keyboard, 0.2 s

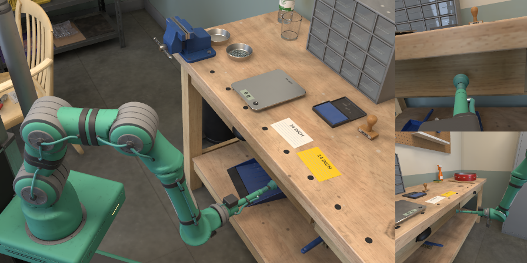R 236 1092 966, 80 9 59, 60 -3 -80, 40. Camera 1865, 0 67 75, 100 0 0

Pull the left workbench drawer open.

> d19 f2 w10
